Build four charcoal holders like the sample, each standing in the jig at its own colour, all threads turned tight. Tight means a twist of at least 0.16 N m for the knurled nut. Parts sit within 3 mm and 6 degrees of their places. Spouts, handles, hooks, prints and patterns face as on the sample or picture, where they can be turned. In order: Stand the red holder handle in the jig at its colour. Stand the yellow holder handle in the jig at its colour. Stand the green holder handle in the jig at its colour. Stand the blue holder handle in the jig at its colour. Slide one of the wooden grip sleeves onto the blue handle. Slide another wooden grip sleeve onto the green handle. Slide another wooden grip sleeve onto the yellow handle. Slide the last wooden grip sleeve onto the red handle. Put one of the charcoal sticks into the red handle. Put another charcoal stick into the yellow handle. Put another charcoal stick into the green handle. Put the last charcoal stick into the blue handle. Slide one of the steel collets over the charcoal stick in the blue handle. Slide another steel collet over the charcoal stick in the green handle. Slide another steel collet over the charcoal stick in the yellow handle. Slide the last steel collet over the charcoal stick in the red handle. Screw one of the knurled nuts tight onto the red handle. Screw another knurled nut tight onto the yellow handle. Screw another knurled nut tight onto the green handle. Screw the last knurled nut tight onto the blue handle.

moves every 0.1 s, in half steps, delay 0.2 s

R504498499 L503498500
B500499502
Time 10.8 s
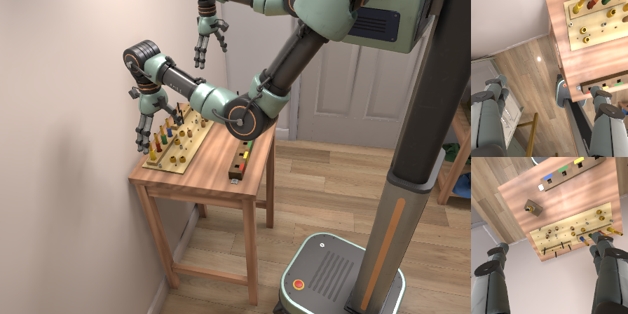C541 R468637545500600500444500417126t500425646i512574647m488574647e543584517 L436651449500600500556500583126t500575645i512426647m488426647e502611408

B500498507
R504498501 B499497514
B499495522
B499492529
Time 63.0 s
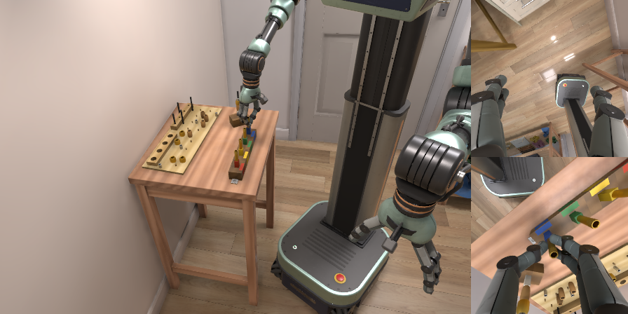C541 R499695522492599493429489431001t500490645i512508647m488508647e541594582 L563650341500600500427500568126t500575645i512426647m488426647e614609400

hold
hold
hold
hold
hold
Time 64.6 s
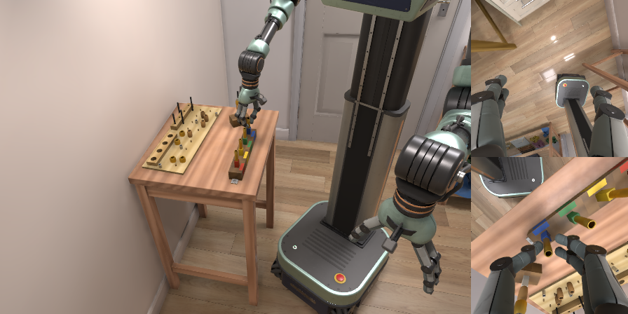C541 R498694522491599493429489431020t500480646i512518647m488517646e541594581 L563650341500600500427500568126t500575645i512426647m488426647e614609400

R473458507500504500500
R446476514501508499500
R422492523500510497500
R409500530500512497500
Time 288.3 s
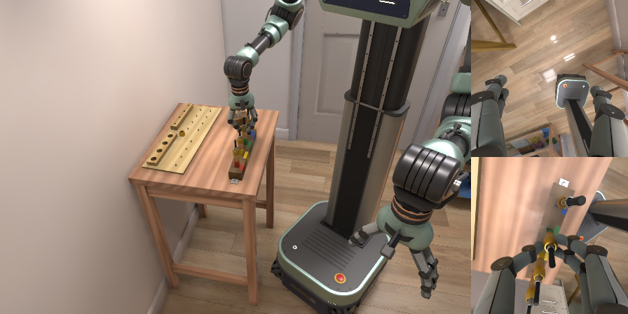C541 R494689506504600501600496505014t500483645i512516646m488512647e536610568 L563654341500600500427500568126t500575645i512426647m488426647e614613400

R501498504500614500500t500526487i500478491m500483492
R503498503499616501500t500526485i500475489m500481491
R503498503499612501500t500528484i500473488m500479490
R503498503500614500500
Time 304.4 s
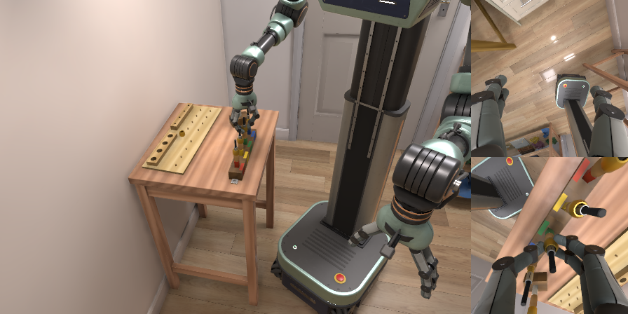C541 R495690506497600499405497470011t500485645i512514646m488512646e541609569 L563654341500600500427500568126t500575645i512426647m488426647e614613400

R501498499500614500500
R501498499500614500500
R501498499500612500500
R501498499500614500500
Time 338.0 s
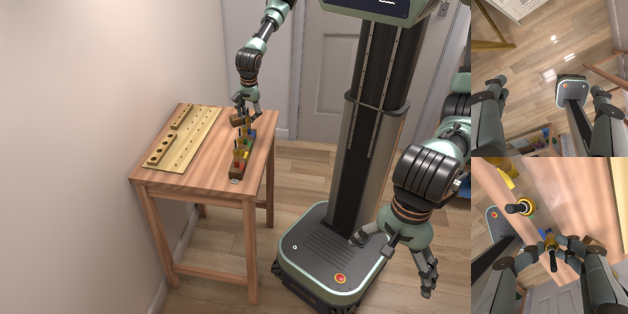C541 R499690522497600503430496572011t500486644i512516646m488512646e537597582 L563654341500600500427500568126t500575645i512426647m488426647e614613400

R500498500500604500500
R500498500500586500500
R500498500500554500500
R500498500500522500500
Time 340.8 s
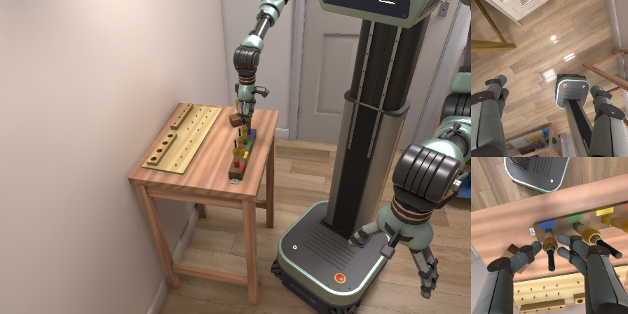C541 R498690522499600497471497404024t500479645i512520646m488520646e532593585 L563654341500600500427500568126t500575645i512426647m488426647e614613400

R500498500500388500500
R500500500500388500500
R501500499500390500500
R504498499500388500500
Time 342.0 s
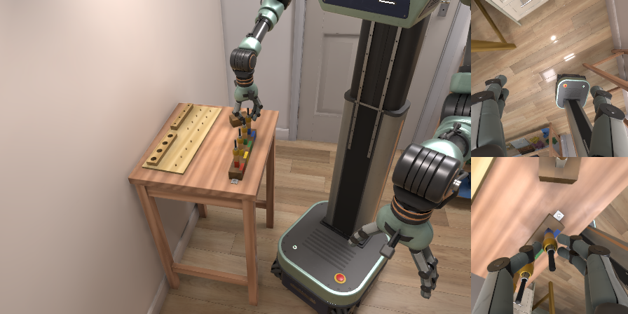C541 R498690521503600502583496556024t500479645i512520646m488520646e532597582 L563654341500600500427500568126t500575645i512426647m488426647e614613400

R501498501499492501500
hold
hold
R503500500500508500500t500504500i500495500m500496500
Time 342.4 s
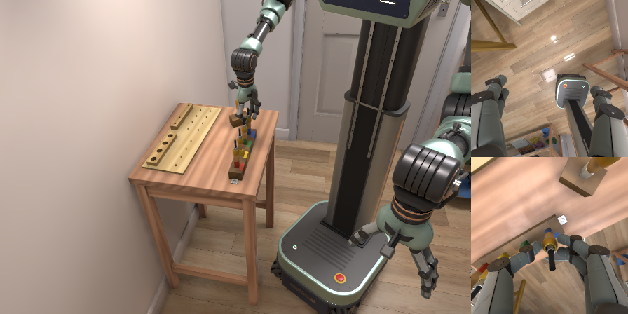C541 R498690521502600503563496577024t500479645i512520646m488520646e533597582 L563654341500600500427500568126t500575645i512426647m488426647e614613400

R501500499500514500500
R500500500500524500500t500504500i500495500m500496500
R499500501500536500500t500504500i500495500m500496500
R500500503500554500500t500499500i500501500m500496500
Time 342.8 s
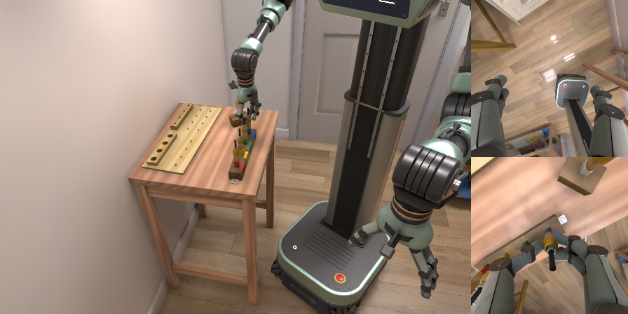C541 R498690521502600503566497575020t500481645i512518647m488518646e533597582 L563654341500600500427500568126t500575645i512426647m488426647e614613400

R500498503500572500500i500501500m500496501
R500500503500592500500m500496500
R500500503499606499500t500507498i500494498m500496498
R500498503500612500500t500518493i500486495m500489495
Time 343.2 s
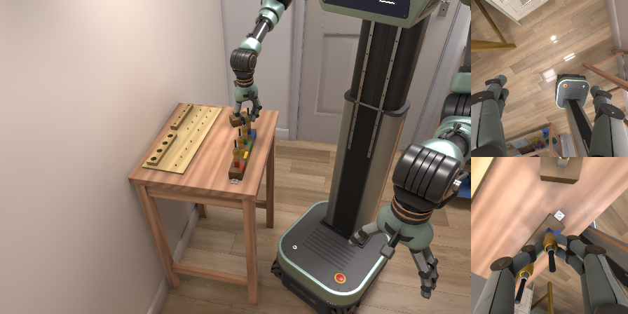C541 R498690521503600502590496543017t500482646i512516647m488514647e532597582 L563654341500600500427500568126t500575645i512426647m488426647e614613400

R501498504500614500500t500526488i500480492m500483492
R503498503500616500500t500527486i500477490m500481491
R501498504500616500500t500528484i500474488m500481490
R503498503500614500500i500473487
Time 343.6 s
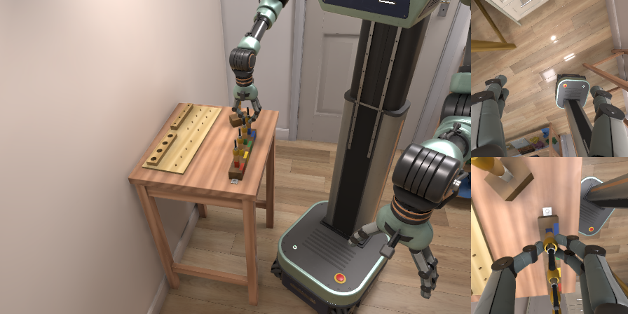C541 R497690522503600499593496464011t500485645i512516647m488511646e530595584 L563654341500600500427500568126t500575645i512426647m488426647e614613400

R504498504500614500500t500524487i500475489m500485493
R504498501500612500500t500527485i500473487m500483492
R504498501500616500500t500524487i500475488m500486493
R504498501500616500500t500527485i500473487m500484492
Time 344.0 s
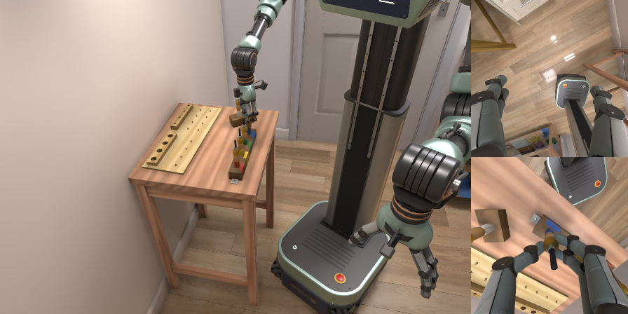C541 R498690522501600497534496406010t500486644i512516647m488509645e530593585 L563654341500600500427500568126t500575645i512426647m488426647e614613400

R504498501500614500500
R504498501500614500500
R504498501500614500500
R504498499500614500500
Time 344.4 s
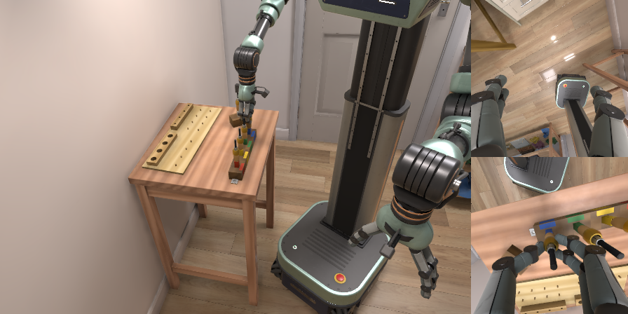C541 R498690522498600497451497413009t500486644i512516647m488509645e532593585 L563654341500600500427500568126t500575645i512426647m488426647e614613400

R504498499500612500500
R504498499500612500500
R501498499500616500500t500524487i500475488m500487494
R501498499500614500500t500526485i500472486m500485493
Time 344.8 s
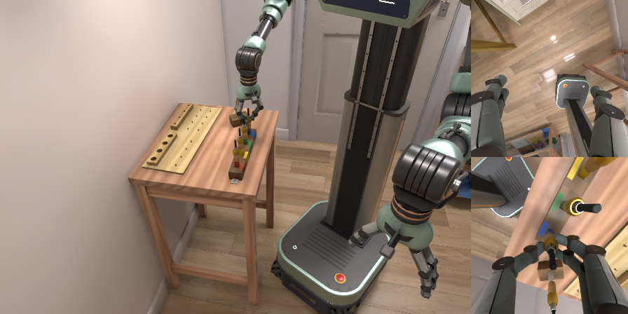C541 R499690522497600499402497479009t500486644i512516647m488509645e535595584 L563654341500600500427500568126t500575645i512426647m488426647e614613400

R501498499501612499500
R501498499501612499500
R501498499500614500500
R501498499500616500500
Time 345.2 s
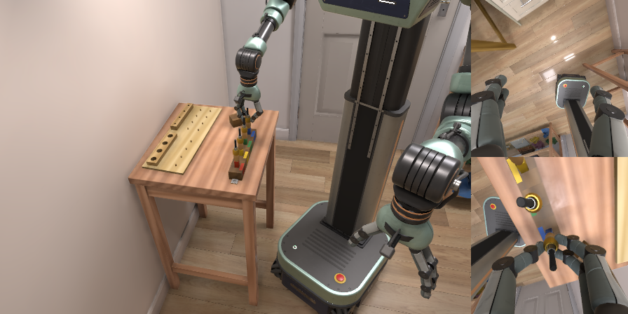C541 R499690522497600502414497552009t500486644i512516647m488509645e537597582 L563654341500600500427500568126t500575645i512426647m488426647e614613400

R500498500500612500500
R500498500500598500500
R500498500500578500500
R500498500500544500500t500524487i500474487m500487494
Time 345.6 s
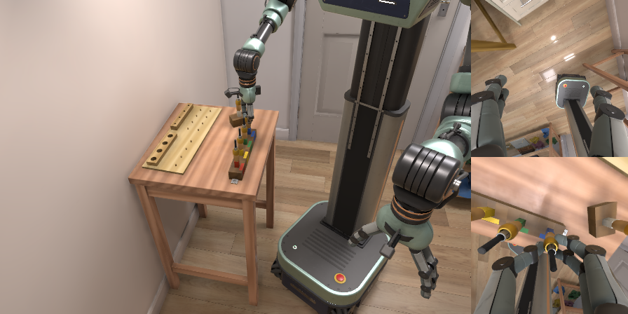C541 R498690521500600504493496600009t500486644i512516647m488509645e536598581 L563654341500600500427500568126t500575645i512426647m488426647e614613400

Rt500519491i500478490m500492497
Rt500518491
hold
Rt500514494i500483493m500493497
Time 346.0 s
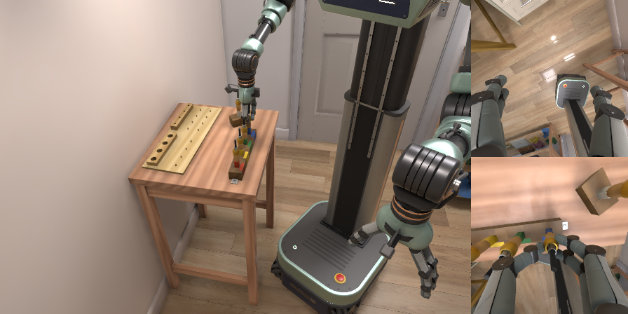C541 R498690521501600504529496596010t500486644i512516647m488510645e535598581 L563654341500600500427500568126t500575645i512426647m488426647e614613400

R501498501500496500500t500505498i500494498m500498499
R501498501500490500500t500499500i500501500m500501500
R503498500499482501500t500498500i500502500m500502500
R503498500499472501500t500498500i500503500m500503500
R503498503500454500500t500497500i500503500m500504500
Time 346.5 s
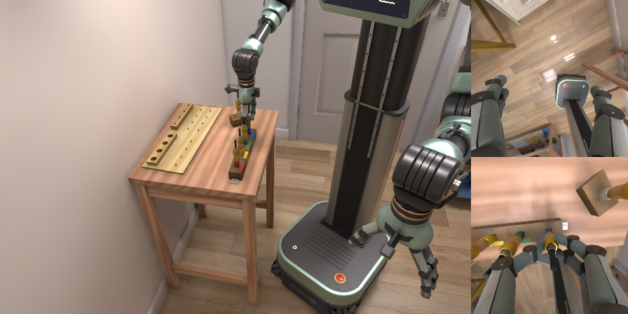C541 R498690521501600504526496597013t500484645i512517647m488511646e535598581 L563654341500600500427500568126t500575645i512426647m488426647e614613400

R503498503500434500500
R503498503500414500500t500499500m500505500
R503498503500402500500t500499500m500505500
R501498504500396500500
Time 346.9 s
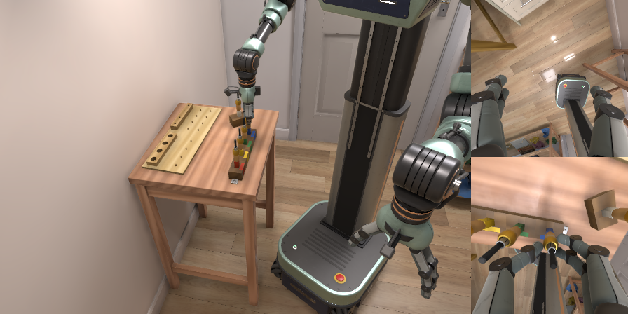C541 R498690521500600503492497600019t500481645i512520647m488514646e536598581 L563654341500600500427500568126t500575645i512426647m488426647e614613400

R501500504500392500500t500499501m500503501
R501500504500396500500t500499501
R503498503500394500500
R501498501500394500500t500499500
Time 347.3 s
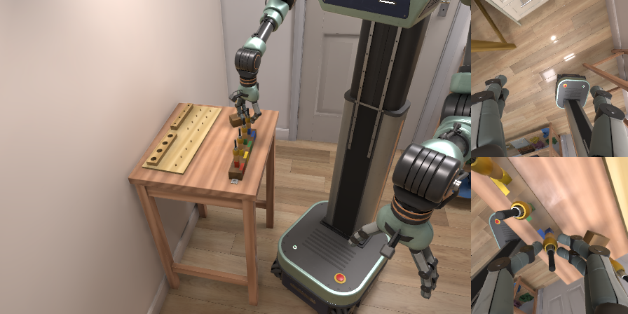C541 R498690522498600502425497566023t500480645i512521647m488519646e536597582 L563654341500600500427500568126t500575645i512426647m488426647e614613400

R500498503500394500500
R500498503500394500500
R500498503500396500500
R500500503499410501500
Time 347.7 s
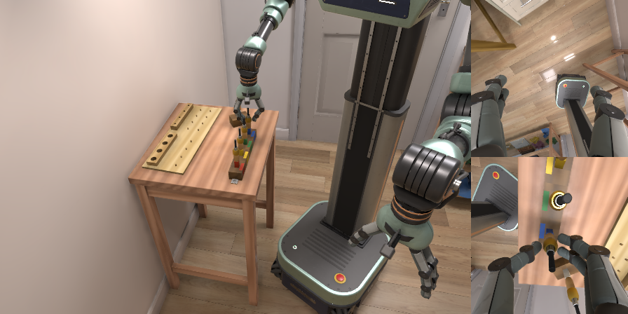C541 R498690522497600500400497494025t500479646i512521647m488520647e535595584 L563654341500600500427500568126t500575645i512426647m488426647e614613400

R500500503500428500500
R501498501500458500500
hold
R501498501500498500500
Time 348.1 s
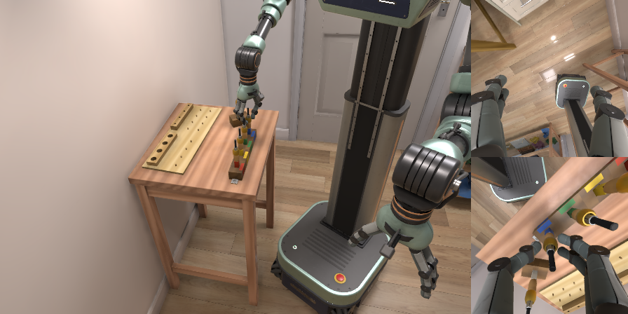C541 R498690522497600498425496433025t500479646i512521647m488520647e534594585 L563654341500600500427500568126t500575645i512426647m488426647e614613400

hold
R501500501t500504500i500495500m500496500
R503500500500504500500t500505500i500494500m500495500
R504500501500510500500t500505500i500494500m500495500
R504500501500516500500t500505500i500494499m500495500
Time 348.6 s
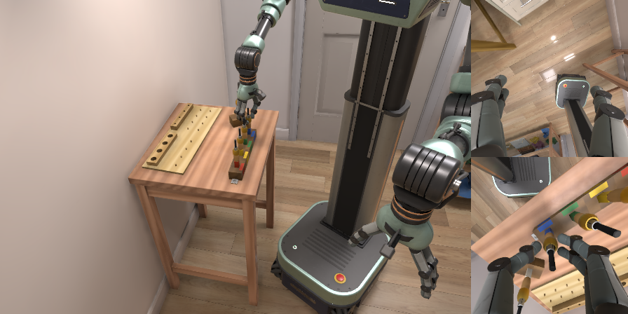C541 R498690522497600498430497429023t500479646i512520647m488519647e533593585 L563654341500600500427500568126t500575645i512426647m488426647e614613400

R503500500500518500500t500500499i500498499m500495500
R501500501500528500500t500501500i500498499m500499500
R501500501500540500500t500513495i500489496m500492497
R503498500500558500500t500525488i500481492m500484492
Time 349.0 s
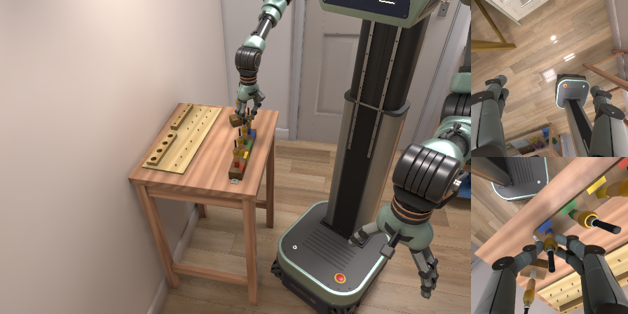C541 R498690522497600498423497436015t500483646i512516647m488514647e534594585 L563654341500600500427500568126t500575645i512426647m488426647e614613400

R503498500499574501500t500531482i500475488m500477488
R503498500499586501500t500527485i500477489m500479490
R504498499500600500500t500521490i500481492m500484493
R504498499500604500500t500520490i500482492
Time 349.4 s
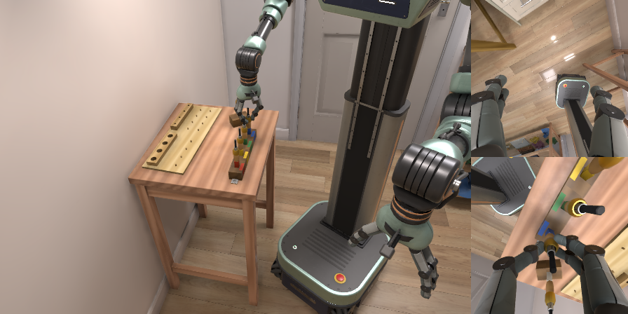C541 R499690522497600499404496472011t500486645i512514647m488513646e535595584 L563654341500600500427500568126t500575645i512426647m488426647e614613400

R503498500500600500500
R503498500500562500500t500521489i500481492m500482492
R501498501500522500500t500524487i500478490m500480491
Rt500527485i500476489m500478489
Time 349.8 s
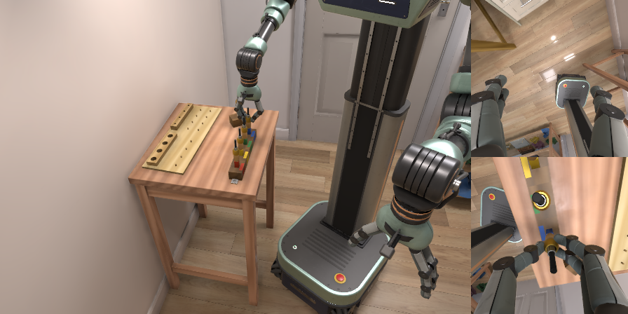C541 R499690522497600502411496545011t500486645i512515647m488513646e537597583 L563654341500600500427500568126t500575645i512426647m488426647e614613400

Rt500528484i500475488m500477489
R503498503500506500500
R503498500500536500500
R503498500500562500500
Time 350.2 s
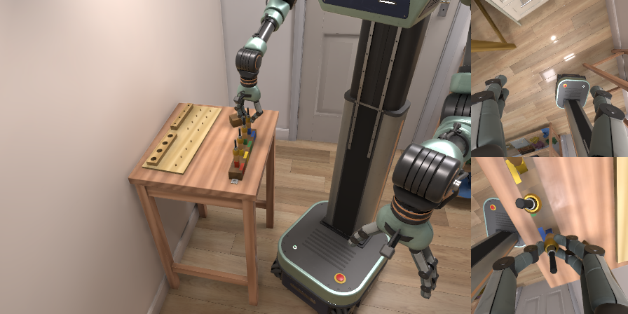C541 R499690522497600502415496553011t500486645i512514646m488513646e537597582 L563654341500600500427500568126t500575645i512426647m488426647e614613400

R501498501500546500500
hold
R503498503500504500500
hold
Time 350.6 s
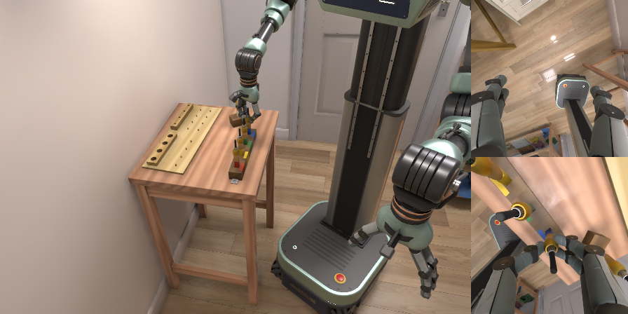C541 R499690521497600503434496575011t500486645i512514646m488513646e537598582 L563654341500600500427500568126t500575645i512426647m488426647e614613400

Rt500522489i500481492m500482492
Rt500508497i500493498m500494498
Rt500499500i500501500m500501500
Rt500498500i500502500m500502500
Rt500497500i500503500m500503500
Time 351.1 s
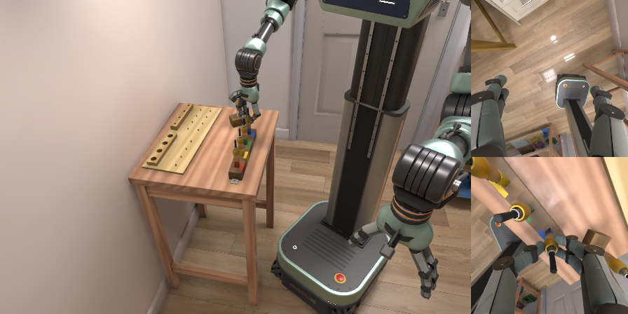C541 R499690521497600503435496576013t500485645i512515647m488514646e537597582 L563654341500600500427500568126t500575645i512426647m488426647e614613400

Rt500497500i500504500m500503500
Rt500491500i500510500m500509500
Rm500508500
Rt500495500i500505500
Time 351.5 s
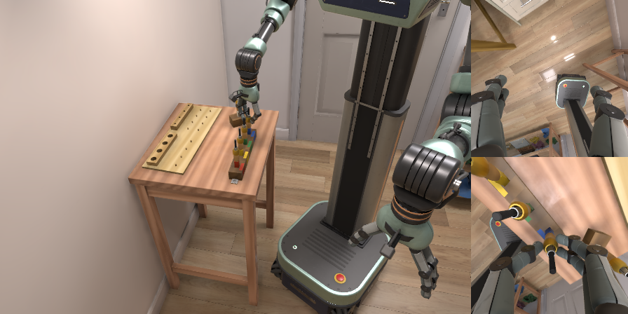C541 R499690522498600503436496576021t500481645i512519647m488518647e537597582 L564654341500600500427500568126t500575645i512426647m488426647e614613400

hold
R501496499
R503486500
R501472501
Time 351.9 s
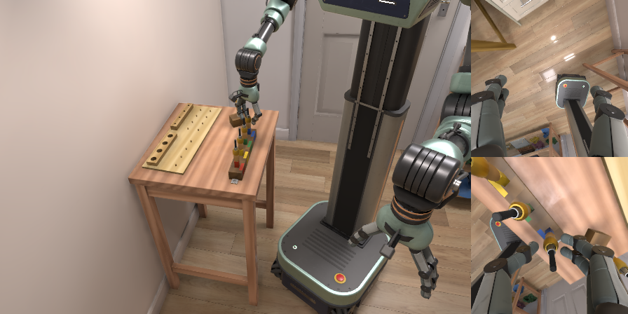C541 R499690522498600503436496576034t500474645i512525647m488525647e537597582 L563654341500600500427500568126t500575645i512426647m488426647e614613400

R500452503
R501434501
R504432496
R510438487
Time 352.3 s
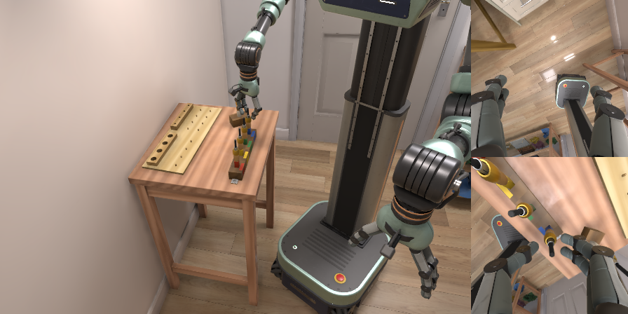C541 R499682522497600503436496576034t500474645i512525647m488525647e532593585 L564654341500600500427500568126t500575645i512426647m488426647e614613400

R523442469
R533446451
R539454445
R536468451
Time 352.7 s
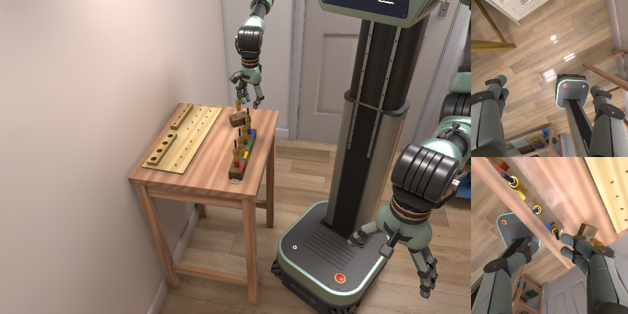C541 R502669517497600503436496576034t500474645i512525647m488525647e523586589 L563654341500600500427500568126t500575645i512426647m488426647e614613400

R524488465
R512502480
R503506494
hold
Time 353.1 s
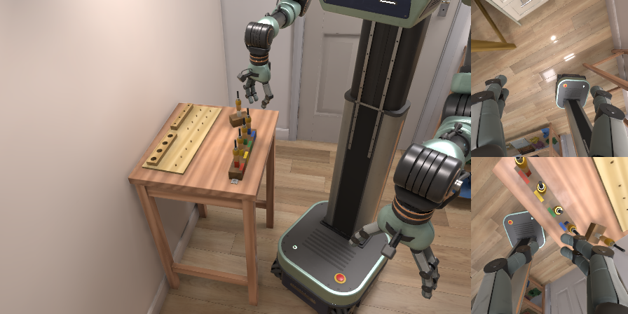C541 R508664508497600503436496576034t500474645i512525647m488525647e545602577 L564654341500600500427500568126t500575645i512426647m488426647e614613400

hold
hold
hold
R503498500
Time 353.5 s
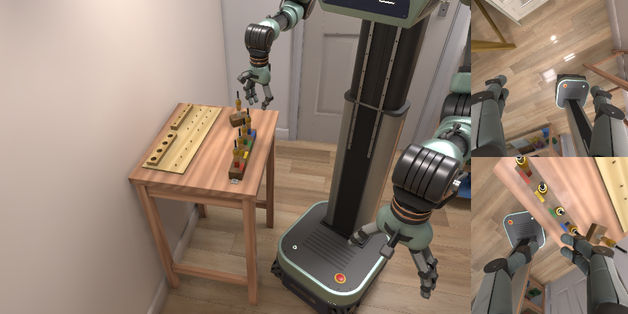C541 R508665507498600503436496576034t500474645i512525647m488525647e549604574 L563654341500600500427500568126t500575645i512426647m488426647e614613400

hold
hold
hold
hold
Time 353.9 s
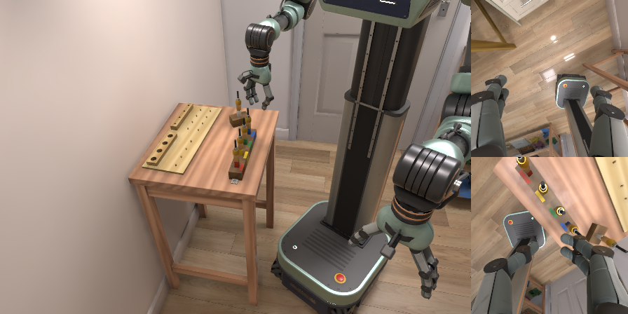C541 R508664507497600503436496576034t500474645i512525647m488525647e549604574 L564654341500600500427500568126t500575645i512426647m488426647e614613400

hold
hold
hold
hold
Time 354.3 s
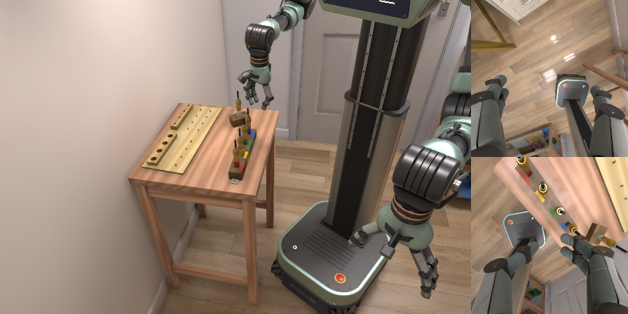C541 R508664507497600503436496576034t500474645i512525647m488525647e549604574 L563654341500600500427500568126t500575645i512426647m488426647e614613400

hold
hold
hold
hold
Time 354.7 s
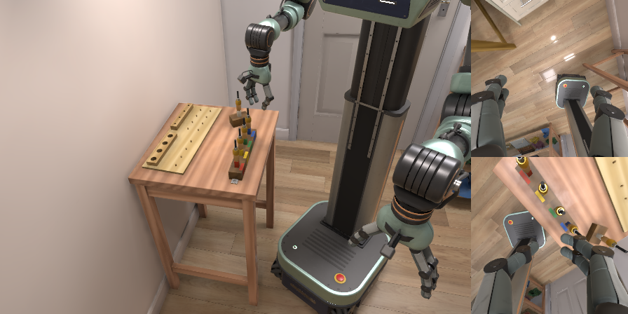C541 R508664507497600503436496576034t500474645i512525647m488525647e549604574 L564654341500600500427500568126t500575645i512426647m488426647e614613400

done
